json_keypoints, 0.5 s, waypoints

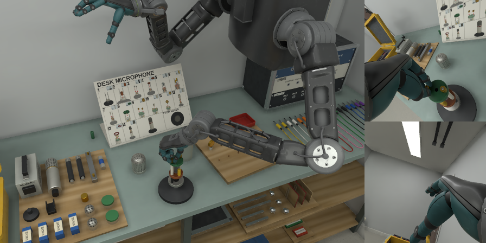R 583 -62 629, 76 31 -57, 61 -7 79, 96, tips 15 -12 123, 21 106 124, 4 106 125, -13 107 122. L 413 123 186, -1 0 -100, -75 66 0, 2, tips 13 -37 124, 24 -54 126, 6 -54 125, -10 -42 56. Base. Camera 734 885 1009, -33 -71 -62, -91 41 2
{"right": {"points": [490.9, -98.8, 697.6, 546.9, -58.2, 583.6, 618.1, -66.1, 674.8], "thumb": [15.0, -12.1, 123.1], "index": [21.1, 105.7, 124.2], "middle": [4.0, 106.3, 125.3], "ring": [-12.5, 106.7, 121.6]}, "left": {"points": [414.4, 123.8, 306.4, 405.1, 130.4, 186.4, 421.3, 116.2, 186.3], "thumb": [13.3, -37.3, 124.4], "index": [24.3, -53.9, 126.1], "middle": [5.9, -53.7, 124.6], "ring": [-9.8, -42.1, 56.4]}, "base": [0.0, 0.0, 0.000]}

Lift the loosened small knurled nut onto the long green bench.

{"right": {"points": [491.3, -98.4, 697.1, 547.4, -57.8, 583.2, 618.6, -65.8, 674.5]}, "left": {"points": [413.1, 123.9, 306.4, 403.8, 119.9, 186.4, 422.7, 126.7, 186.4], "thumb": [17.8, -49.0, 120.7], "index": [22.8, -46.4, 123.5], "middle": [5.5, -49.0, 122.0], "ring": [-10.8, -43.0, 55.6]}, "base": [-0.5, 0.1, 0.000]}
